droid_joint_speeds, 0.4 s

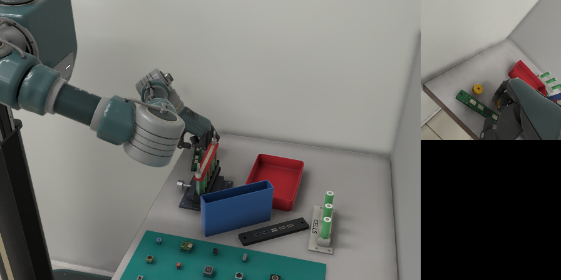R joints 70 0 -106 107 30 -91 105, 383 182 816, 0 0 -100, 99 15 0, 19, tips 17 23 106, 17 71 107, 6 44 74, -10 40 66, -21 39 60. Torso joints 686. Base. Camera 655 -917 1568, -18 83 -54, 98 21 0

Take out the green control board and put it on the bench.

[-0.06, 0.00, -0.05, -0.06, -0.07, 0.05, 0.01, 0.80, 0.000, 0.000, 0.000, 0.000, 0.000, 0.000, 0.000, 0.000, 0.000, 0.000, 0.000, 0.000, 0.000, 0.000, 0.000, 0.000, 0.000, 0.000, 0.000]
